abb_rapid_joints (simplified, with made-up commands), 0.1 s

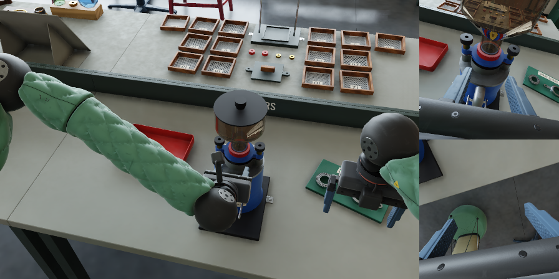R joints 145 72 -124 118 -68 100 -137, 594 -443 349, 0 0 -100, 0 -100 0, 110. L joints 117 9 -109 118 -132 91 -62, 705 -157 254, 89 7 -45, 8 -100 0, 55. Torso joints 505. Base. Camera 103 -318 1016, 65 24 -72, 31 -95 -4
T_ROB_R: MoveAbsJ [144.7,71.7,-123.7,117.5,-67.8,99.6,-137.1], v10, fine, tool0;
T_ROB_R: g_MoveTo 110.0;
T_ROB_L: MoveAbsJ [116.6,9.2,-109.2,117.6,-131.8,91.2,-62.2], v10, fine, tool0;
T_ROB_L: g_MoveTo 55.0;
Set_torso [504.7];
Set_base [0.0,0.0,0.0];

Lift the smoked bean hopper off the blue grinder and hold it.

T_ROB_L: MoveAbsJ [117.0,7.8,-113.8,116.9,-141.6,93.1,-58.7], v200, fine, tool0;
Set_base [0.0,0.1,0.0];
